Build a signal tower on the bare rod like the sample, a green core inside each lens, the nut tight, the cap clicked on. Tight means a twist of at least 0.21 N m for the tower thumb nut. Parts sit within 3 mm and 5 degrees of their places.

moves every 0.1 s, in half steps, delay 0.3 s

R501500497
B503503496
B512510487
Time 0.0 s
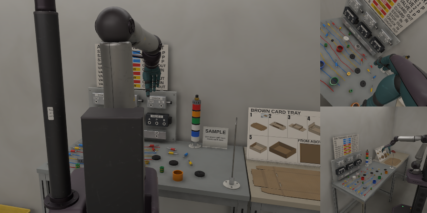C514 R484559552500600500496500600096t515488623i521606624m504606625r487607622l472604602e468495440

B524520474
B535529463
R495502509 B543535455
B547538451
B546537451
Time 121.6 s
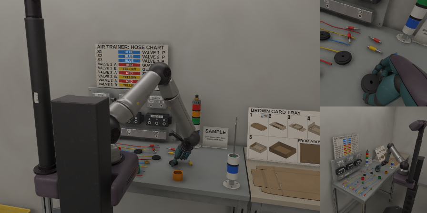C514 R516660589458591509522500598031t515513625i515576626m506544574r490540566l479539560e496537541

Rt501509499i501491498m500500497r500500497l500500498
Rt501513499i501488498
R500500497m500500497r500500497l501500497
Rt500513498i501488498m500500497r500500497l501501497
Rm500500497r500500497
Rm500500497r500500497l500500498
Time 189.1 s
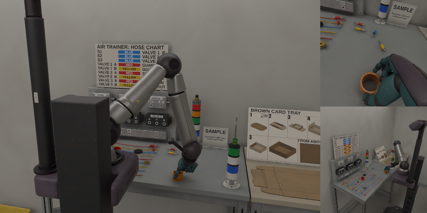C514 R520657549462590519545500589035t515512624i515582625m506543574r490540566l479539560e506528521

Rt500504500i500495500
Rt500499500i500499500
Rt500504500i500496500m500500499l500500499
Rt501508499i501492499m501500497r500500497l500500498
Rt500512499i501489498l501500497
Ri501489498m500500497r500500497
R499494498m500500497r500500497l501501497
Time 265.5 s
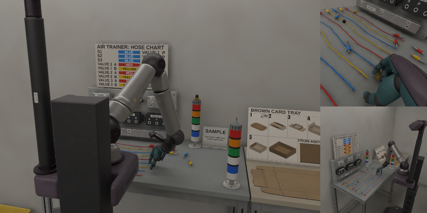C514 R487656573458591492483500599030t515515624i515578626m506544574r490540566l479539560e490528538

R512488504
R509480506
R511472519
R514468534
R517468544
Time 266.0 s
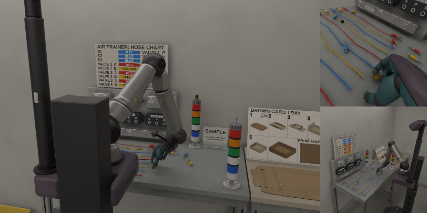C514 R490654574458591492483500599030t515515624i515578626m506544574r490540566l479539560e490527537

R518474546
R514482534
R509490520
Re495504506
hold
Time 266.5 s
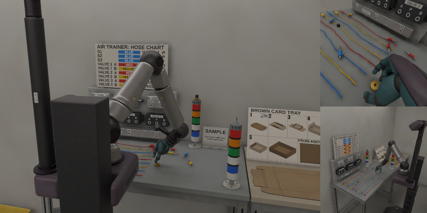C514 R493649581458591492483500599030t515515624i515578626m506544574r490540566l479539560e487526537

hold
hold
hold
hold
hold
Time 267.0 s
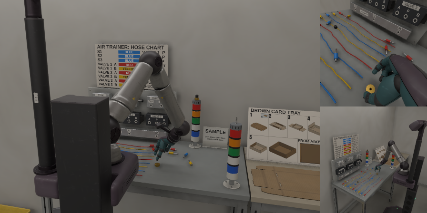C514 R493649582458591492483500599030t515515624i515578626m506544574r490540566l479539560e487526538

R498500497
hold
hold
R499498498
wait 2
R503514500t500506501i500495500
R508532501
R510548500t500505500i500495500
R507554500t500505500i500495500
R504548499t500505500i500495500
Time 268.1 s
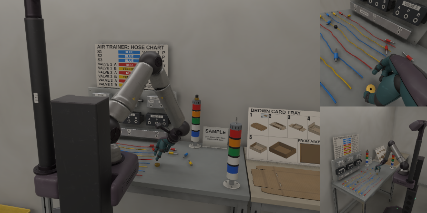C514 R494651583458591492483500598024t515520625i515574626m506544574r490540566l479539560e488527539

R502536499i500494500
R500522497t500504500i500494500
Rt499500500i500494500
R499504498i500494500
Rt500503499i500497499
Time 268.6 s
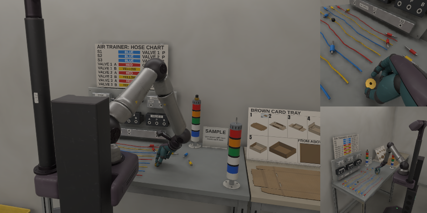C514 R495659583458591492483500598015t515525625i515567626m506544574r490540566l479539560e492534541

Rt501509498i501494498m500500499r500500499l500500499
Rt501514497i501491497m500500497r500500497l501500497
Ri501490497
Ri501489497m500500497r500500497
Rt501512497m500500497r500500497l501500497
Rm500500497
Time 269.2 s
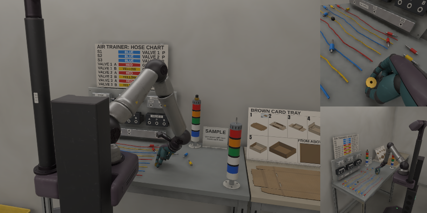C514 R495660583458591492483500599012t515527624i515564625m506544572r490540564l479539558e492535542

R500496497t501511497i502490497m500500497r500500497
R502476496t501510498i502491498m500500497r499500497l500500498
R508450494t500508498i501492498m500500497
R521416488500502500500i501493498m500500497r500501498l500501498e472444471
R535392477500506500500t500507499m500500497e466432458
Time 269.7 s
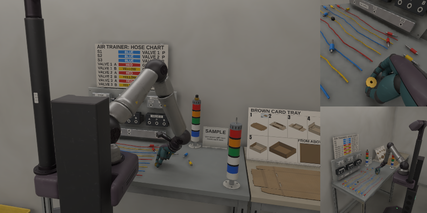C514 R495659583458591492483500599012t515527624i516564625m506544568r491540560l480539554e492534541

R555378466500512500500t501507499i501493498m500501498e467426447
R569376459501518502500r499502499l500501500e473430441
R583380451500524500500i500494499m500500501r499501500
R590386446500526500500
R594390443500530500500t501507499
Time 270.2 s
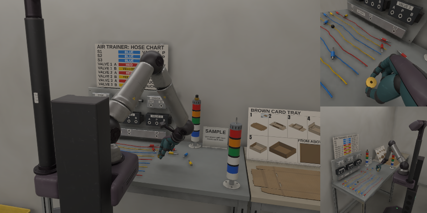C514 R502640579458591495488500599013t515526625i516564625m507545564r490541558l479540552e486521533

R598394441500532500500t501506498m500500501l500500501
R598394441500534503500t501505499
R598394441500536503500r500500501
R596392442500536500500
R596392442500538500500
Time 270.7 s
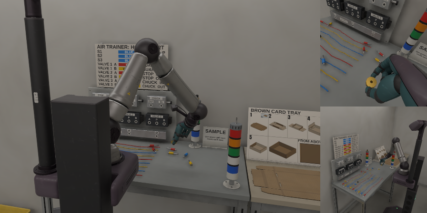C514 R521618568458591504509500600013t515527624i515565626m507544565r490542558l478541553e483511521

R594390443500536500500
R594390443500536500500e488484472
R593390444500536500500
R593390444500536500500
R594392443500534500500
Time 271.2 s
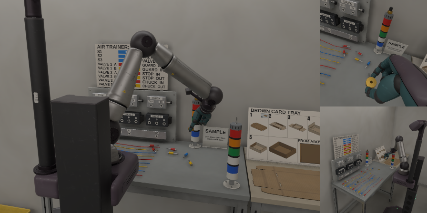C514 R538599559460590513531500595013t515526625i515565626m507544565r490542559l478541553e481506512

R598396441500532500500
R604410436500528500500
R612428433500524500500
R612460433500520500500t499506498i501494498m500500501
R605490438500514500500
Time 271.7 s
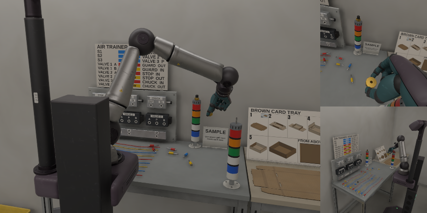C514 R558578548464590522552500585013t515526625i515565626m507544565r490542559l478541553e482505508

R580520453500510500500
R551536469e551534503
R524532483
hold
R500506497
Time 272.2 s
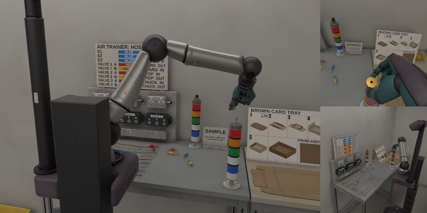C514 R579574537466590526562501579013t514527624i515565625m507544566r490542559l478541553e496513507

Rt502506499
hold
hold
hold
hold
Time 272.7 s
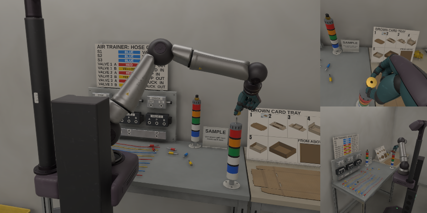C514 R581577536467591526562500578013t515526624i515565625m507544566r490542559l478541553e497514508

R496498498
R494498499
hold
hold
hold
hold
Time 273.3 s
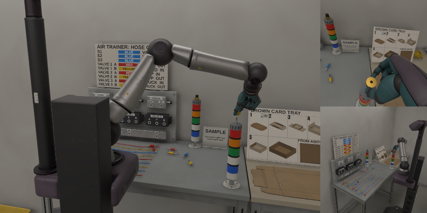C514 R580577536467591526562500578013t515526624i515565625m507544566r490542559l478541553e497514508

R498502497
R497506495
R497510495
R497510495
R498512497
R498516497
R496524498
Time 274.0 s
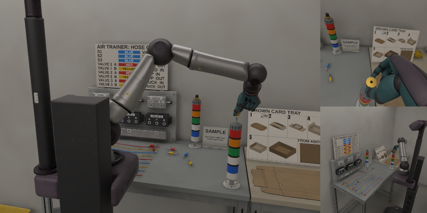C514 R580578536467591526562500578013t515526624i515565625m507544566r490542559l478541553e497514508

R496530498
R497532500
R497528500
hold
hold
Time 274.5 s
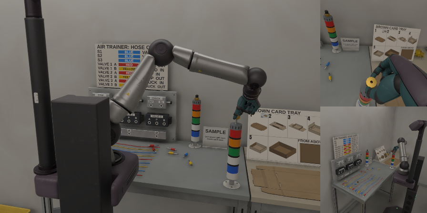C514 R580582535466590526562500578013t515526624i515565625m507544566r490542559l478541553e498515508

R498502497t499506499
hold
hold
hold
R497500500500496500500t500505499i501496499
R497500500500492500500t500502500i500498500
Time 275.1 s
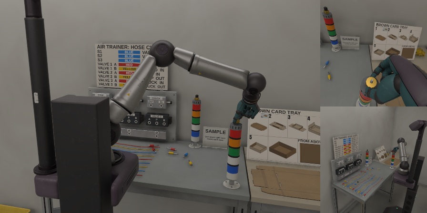C514 R580585535467591526562500578013t515526624i515564625m507544566r490542559l478541553e499515508

R497498500500490500500t500499500i500501500
R499498498500490500500t500497500i500503500
R495498496498492494500t500495500i500505500
R494498495496494491500t500484500i500519500m500500502r500499503l500499502
R490496493492494486500t500474500i500528500m500501504r500498503l500499504
R490496493492494486500t500475500i500527500m500500506r500498504
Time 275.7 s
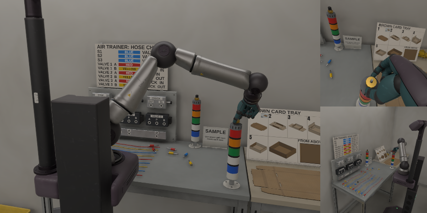C514 R580586535466591524557500582019t515523624i515569625m507544566r490542559l478541553e500516508

R490496493491494484500t500483499m500500505r500499503l501499504
R490498490491496484500m500499504
R490496490491496484500t500497500r500500502l501500502
R489498491490496485500r500500502
R490498493490494485500
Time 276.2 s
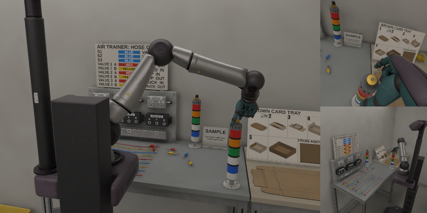C514 R579585534475595518554499584061t515495624i515599626m507544573r490540564l479539559e496514508

R490498493490494485500
R490498493491494484500
R491496491491496484500
R490498490491496484500
R491498491491496484500
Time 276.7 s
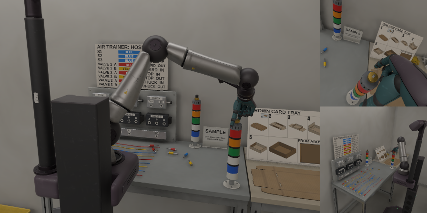C514 R578586532484598510551499586062t515494625i515599626m507544574r490540566l479539559e492511509

R490498490490496485500e475488506
R491498491490494485500e475490506
R490498493490494485500e475488506
R492498489492496486500
R499498474495496489500
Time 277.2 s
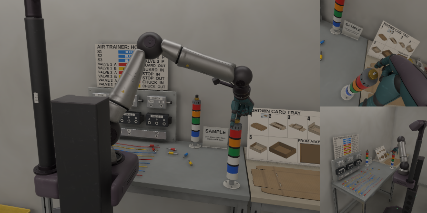C514 R577586530493600504549500587062t515494625i515599626m507544574r490540566l479539559e487508509

R509500457
R502498444
R490500444
R466500455
R450500474i501494502
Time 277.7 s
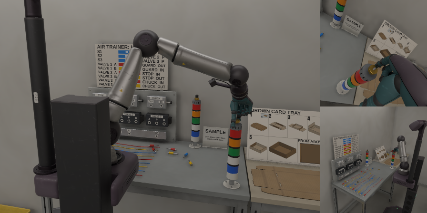C514 R578585525500600500547500588064t515494625i515602625m507544574r490540566l479539559e485507508

R445498505i502493502
R452498532i504494502
R473500551
R503500552i502501500
R528500539i501505499
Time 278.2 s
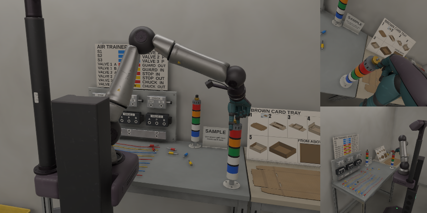C514 R571585521500600501547499588061t515494625i514596626m507544574r490540566l479539559e479503505

R547500521i500507498
R551500493i499509498
R544498469i498507498
R521498451
R495498445500502500500i497498500e500498490
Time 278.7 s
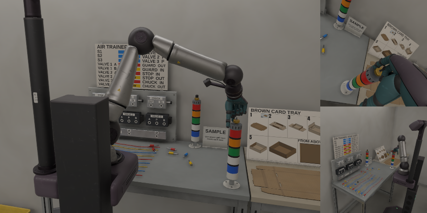C514 R575586528500600500546500589064t515494625i518602625m507544574r490540566l479539559e482505508

R467498457i497496501
R450500474i498493502
R446498504i501492503
R452500529i504492503
R470500551i504494502
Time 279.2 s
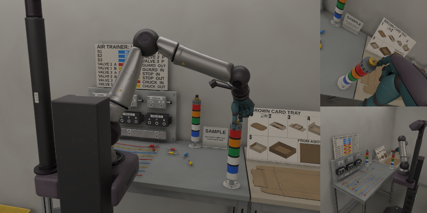C514 R574585519500600500548500588064t515494625i510603624m507544574r490540566l479539559e482505506

R497502558i504499500
R527500542i503504499
R546500524i502510498
R553502495i500512498
R547500469i497511498
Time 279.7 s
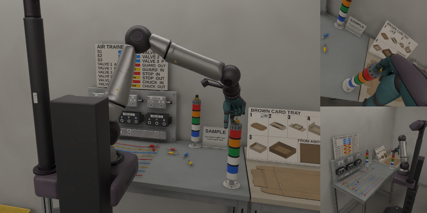C514 R571585528500600500547500588058t515494625i518590627m507544574r490540566l479539559e479503506

R523500449i496505499
R495498445
R467498457i498497501
R449498477i499494501
R446498507i501493502
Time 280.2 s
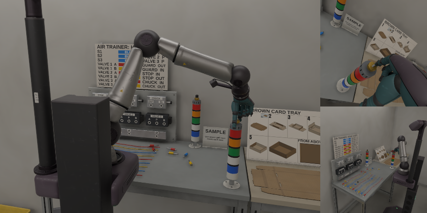C514 R578586523500600500547500588066t515494625i515606623m507544574r490540566l479539559e485506507

R452498532i503494502
R473500551i504497501e479496515
R500500556i504501500
R528500544i503505499
R547500525i502510499
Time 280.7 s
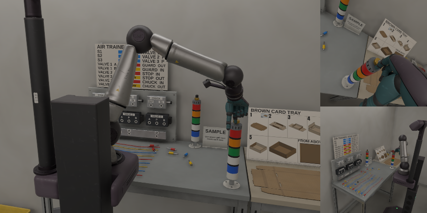C514 R569585522500600500548500588059t515494625i514593626m507544574r490540566l479539559e478503505

R551500496i499511498
R547500469i499509498
R523500452i498504499
R496500446i498499500
R468498459i497496501
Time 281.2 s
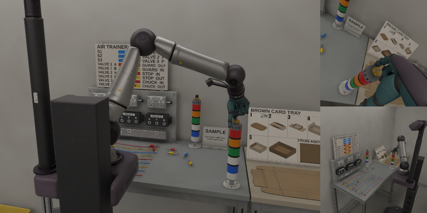C514 R577585526500600500547500589065t515494625i518605624m507544574r490540566l479539559e484506508

R451498476i497492502
R446498504i500490503
R450498530i503490503
R470500551i504493502
R498502560i504498501
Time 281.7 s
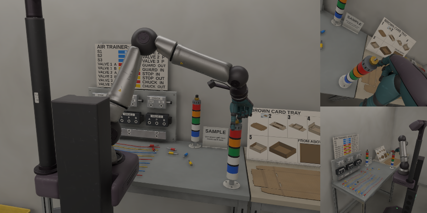C514 R572585519500600500549499587063t515494625i511600624m507544574r490540566l479539559e481504505

R530500550i503504500
R549502539i502510499
R548502523i499513498
Ri499511497
Ri498504499
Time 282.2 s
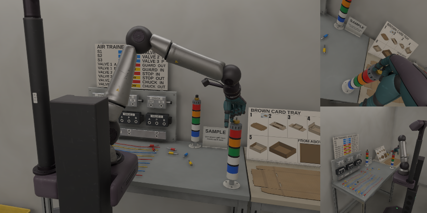C514 R573585529500600500546500589060t515494625i519595627m507544574r490540566l479539559e480504507

Ri498500500
Ri498498500
hold
R499500496i500499500
R507498478
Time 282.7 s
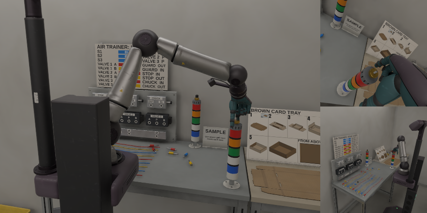C514 R577586530500600500547500588062t515494625i515599626m507544574r490540566l479539559e484506508

R509498457
R502498444e507500490
R487498443e496494488
R466500455
R449500477i501496501
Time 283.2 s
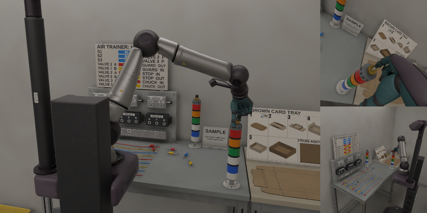C514 R578585525500600500547500588064t515494625i515602625m507544574r490540566l479539559e485506507

R446498506i501496501
R453498531i504496502
R474498550
R502500555i503502500
R528500544i502506499
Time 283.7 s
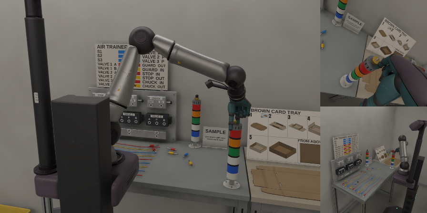C514 R571585521500600500548500588061t515494625i514596626m507544574r490540566l479539559e479503505

R545500525i501510498
R551500496i499511497
R544498469i499508497
R523498452i498503498
R497500443
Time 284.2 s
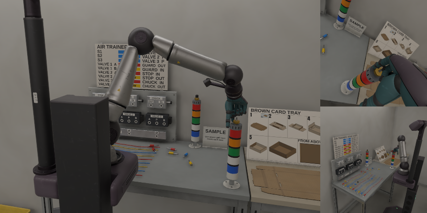C514 R575585528499600500546500589063t515494625i519601626m507544574r490540566l479539559e482505508

R469500453i497497500
R452500473i497494500
R445500505i499494500
R452498532i501498499
R474500550i503501499
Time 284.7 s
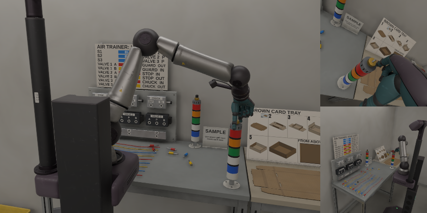C514 R575585519500600500548500588064t515494625i513602625m507544574r490540566l479539559e482504505

R502500555i503505500
R528500544i503508500e522518528
R547502528i502512499
R555502498i499512498
R548500471i498507498
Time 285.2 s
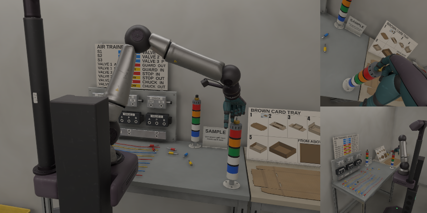C514 R570585526500600501547500588059t515494625i517593626m507544574r490540566l479539559e479503506

R521498451i498502499
R494498446i499497501
R466498458i499495502
R448498478i500493502
R444498508i501493502
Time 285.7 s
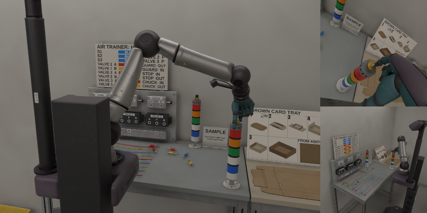C514 R577585521500600500547500588065t515494625i515605624m507544574r490540566l479539559e485506507

R450500533i503494502
R474500553i504498501
R503500557
R532500541i501503499
R549500521i500504499
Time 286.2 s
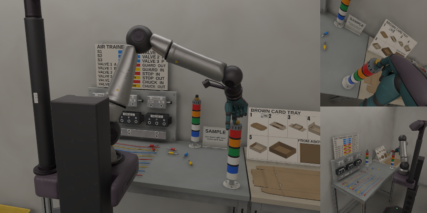C514 R569585524500600500547500588060t515494625i516594627m507544574r490540566l479539559e478503505

R552498490i499505499
R545498463i498504499
R521498446i497501500
R493498441
R464498457
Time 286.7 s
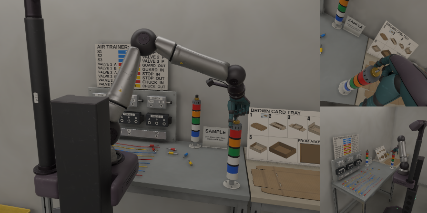C514 R577585527500600500547500589064t515494625i517601625m507544574r490540566l479539559e484506508

R447498477i500497501e460478489
R446498507i501497501
R453500534
R474500553i504499500
R503500557
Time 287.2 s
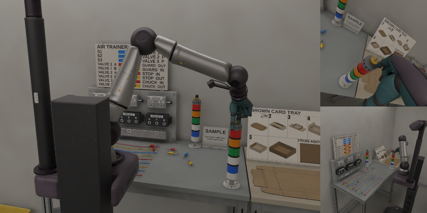C514 R573585519500600500548500588062t515494625i512599625m507544574r490540566l479539559e480504505

R532500549i502505498
R551500535i500507498
R547500518i499508498
Ri498505499
Ri499501500
